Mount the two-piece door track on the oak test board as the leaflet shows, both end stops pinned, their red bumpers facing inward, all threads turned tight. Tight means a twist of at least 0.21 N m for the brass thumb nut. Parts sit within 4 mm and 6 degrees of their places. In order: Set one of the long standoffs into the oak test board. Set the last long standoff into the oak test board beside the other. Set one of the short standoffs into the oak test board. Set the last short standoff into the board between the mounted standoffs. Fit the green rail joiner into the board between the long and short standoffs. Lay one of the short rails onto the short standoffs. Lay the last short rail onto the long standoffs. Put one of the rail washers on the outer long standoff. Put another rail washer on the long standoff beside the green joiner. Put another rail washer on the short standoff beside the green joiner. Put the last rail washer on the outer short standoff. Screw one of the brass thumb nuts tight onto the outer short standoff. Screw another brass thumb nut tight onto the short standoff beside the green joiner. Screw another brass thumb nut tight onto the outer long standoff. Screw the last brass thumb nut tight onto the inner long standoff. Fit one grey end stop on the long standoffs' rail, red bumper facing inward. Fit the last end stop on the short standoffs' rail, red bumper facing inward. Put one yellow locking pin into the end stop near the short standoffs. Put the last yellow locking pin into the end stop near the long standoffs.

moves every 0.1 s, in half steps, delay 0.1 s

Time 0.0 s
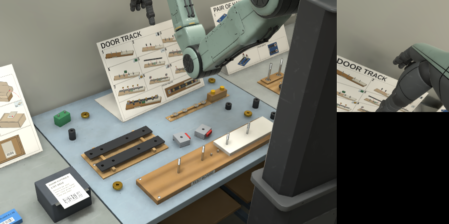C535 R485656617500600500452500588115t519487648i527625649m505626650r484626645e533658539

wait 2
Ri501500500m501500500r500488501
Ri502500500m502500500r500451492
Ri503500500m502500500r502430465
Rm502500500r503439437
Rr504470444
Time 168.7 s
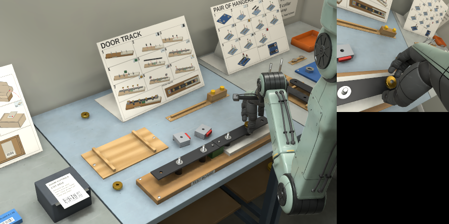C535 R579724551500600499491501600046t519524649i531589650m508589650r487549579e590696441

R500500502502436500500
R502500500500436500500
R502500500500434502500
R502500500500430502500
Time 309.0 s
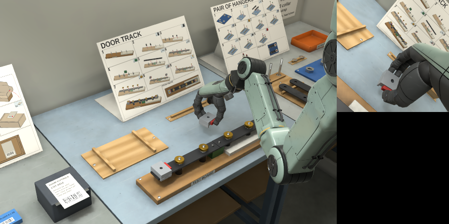C535 R547721559500600501430500572043t520525649i531586650m508586650r487550571e587691460

R546468502500550500500r500501497
R546480502500552500500
R546488502500552500500
R546488502500550498500
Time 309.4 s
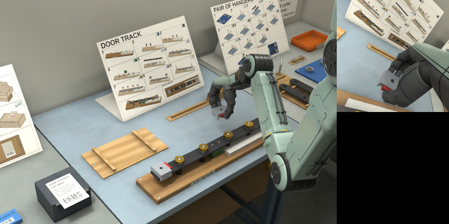C535 R558716560500600501463499593043t520525649i531586650m508586650r487551568e588692455

R546490502498550498500
R546492502500552498500
R546492502500552498500
R546490502500552500500
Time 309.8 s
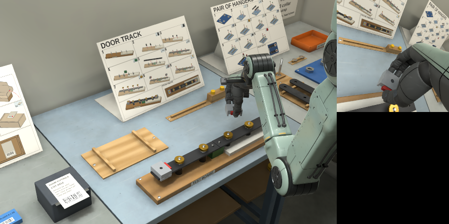C535 R568714560500600500502500600043t520525649i531586650m508586650r487551568e588693453

R546490504500552500500
R548490503498552498500
R546490502498550498500
R546494502500550498500
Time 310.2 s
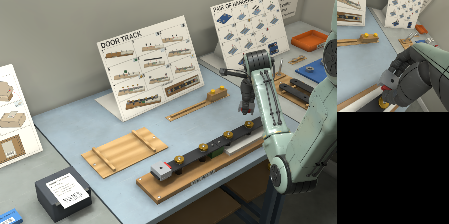C535 R579711561500600500540500591043t520525649i531586650m508586650r487551568e587692456

R546498502500552498500
R544506504498550498500
R542518504498548498500
R534528502498538498500
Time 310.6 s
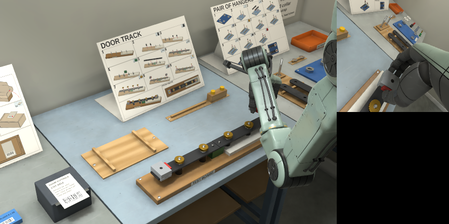C535 R589713562500600500572500569043t520525649i531586650m508586650r487551568e586691460

R520532502500520500500
R508526499500508500500
hold
hold
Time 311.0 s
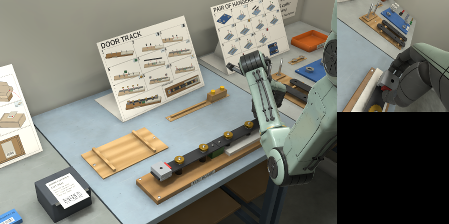C535 R592718562500600500579500562043t520525649i531586650m508586650r487551568e586691460

hold
hold
R500506502
R500512502
R500514502
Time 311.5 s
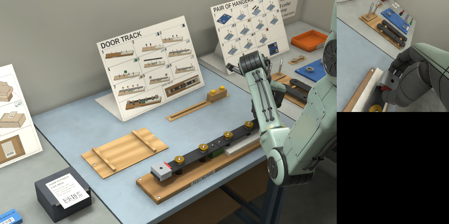C535 R592719562500600500578500562043t520525649i531586650m508586650r487551568e586691460

R500514502
R500514500
R500514500
R500512500
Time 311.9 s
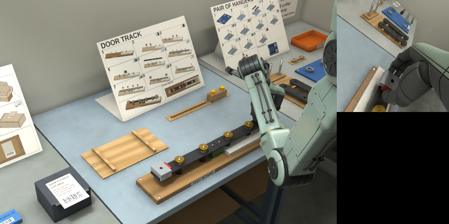C535 R592722562500600500578500562043t520525649i531586650m508586650r487551568e587691459

R500510500
hold
hold
hold
